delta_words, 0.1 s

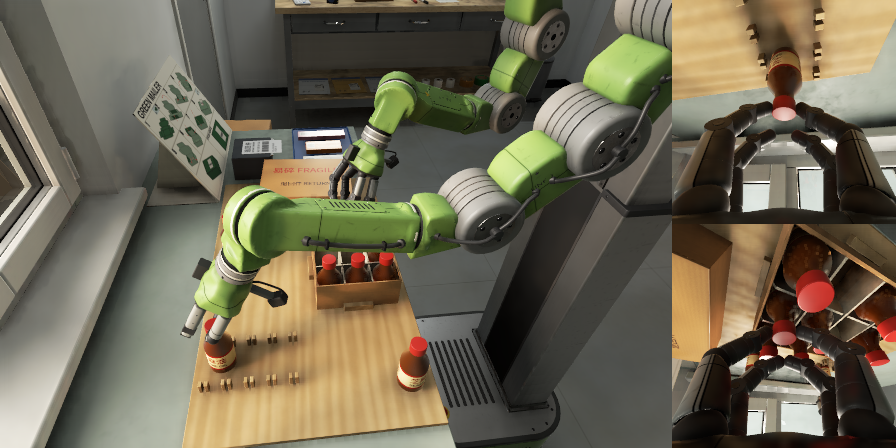R 23 544 720, -40 88 -24, 52 0 -85, 24, tips 19 -19 146, 18 21 146, -18 7 142, -18 -7 142. L -206 547 406, -47 88 5, -10 0 -100, 23, tips 18 19 147, 18 -20 147, -18 -17 146, -18 17 146. Base. Camera 1454, 1 64 77, 100 -1 0

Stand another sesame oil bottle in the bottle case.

R left 1 open 2t500498500i500501500m500501500r500499500 L right 0 tipaway 0 close 16t500486492i500522489m500519490r500481490 B500500500
